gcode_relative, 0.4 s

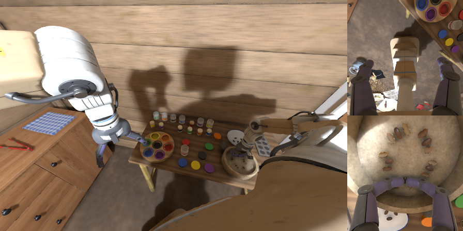R 191 -611 28, 0 0 -100, 60 80 0, 2, tips 0 -10 130, 0 9 130. L 347 -16 390, 0 0 -100, 0 -100 0, 126, tips 0 75 146, 0 -74 147. Base. Head -32 42. Camera 85 -48 746, 63 -39 -67, -53 -85 0

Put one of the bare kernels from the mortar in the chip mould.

T1 G91 G1 X6.5 Y-5.0 Z12.2 A0.0 B0.0 C0.0 S0.0
T1 M100 (thumb) 0.0 1.9 -1.6
T1 M100 (index) 0.0 -3.1 -2.5
T2 G91 G1 X0.3 Y-0.1 Z-0.2
